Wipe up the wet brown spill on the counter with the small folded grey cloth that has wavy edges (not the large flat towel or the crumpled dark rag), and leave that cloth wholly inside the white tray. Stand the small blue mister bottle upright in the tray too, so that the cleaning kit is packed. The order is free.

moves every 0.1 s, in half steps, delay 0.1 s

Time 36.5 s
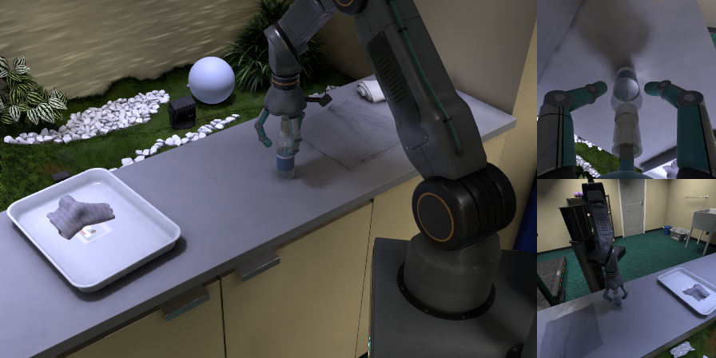C536 R505696554500600500442499419065t500459647i535520647m465520647e536584501

Ri503502500m497502500
Rt500499500
hold
hold
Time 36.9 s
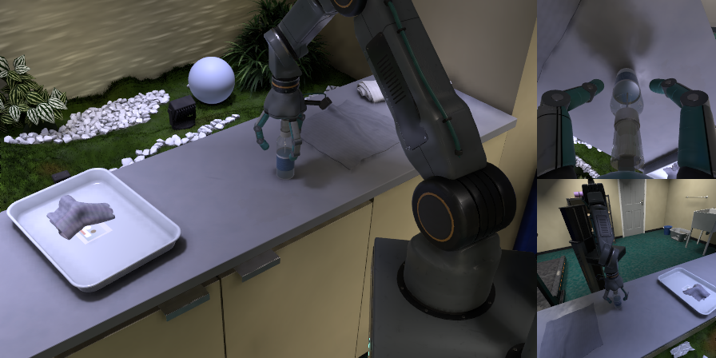C536 R505697554500600500442500419071t500456647i538522647m462522647e536584502

R501498498t500512500i489494500m511494500
hold
Rt500513500i489494500m511493500
Rt500513500i489494500m511493500
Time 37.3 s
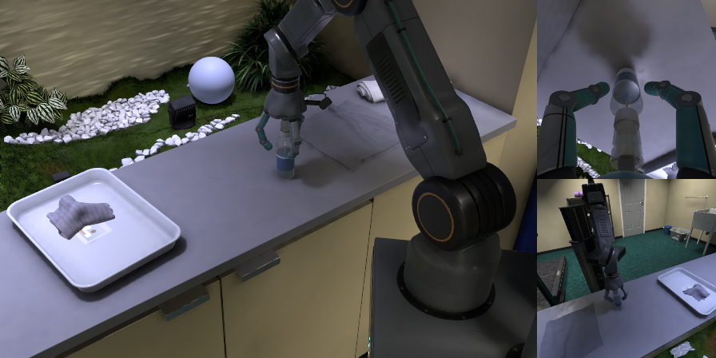C536 R505697554500600500442500419052t500467647i530517647m471517647e536584502

Rt500503499i497498499m503498499
Rt500507497i491495496m509495496
Rt500511495i486491493m513492493
Rt500515494i482489492m517490492
